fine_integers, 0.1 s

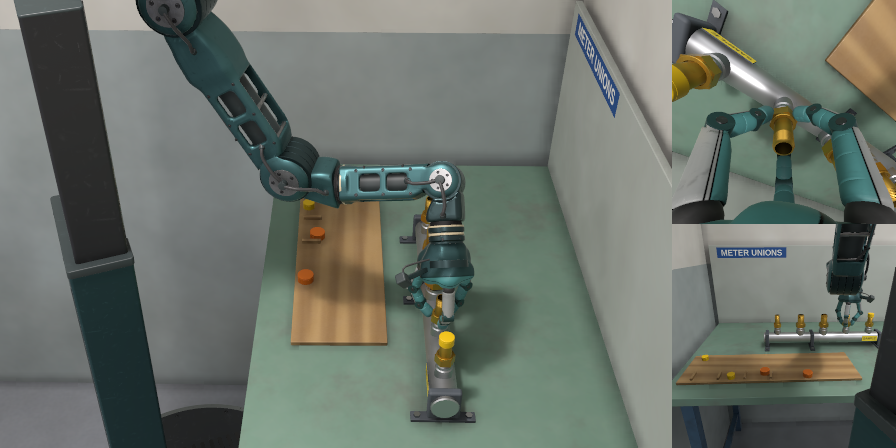R 421 -306 927, 0 1 -100, 30 95 1, 26, tips 0 -22 152, 18 11 152, -18 10 152. Base. Camera -159 -1288 1960, 29 75 -60, 93 -36 0
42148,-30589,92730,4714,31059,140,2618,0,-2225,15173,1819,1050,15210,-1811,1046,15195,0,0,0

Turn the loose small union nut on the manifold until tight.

42144,-30617,92715,7088,30608,4,1184,0,-2075,15125,1518,900,15161,-1512,896,15146,12,-1,-2
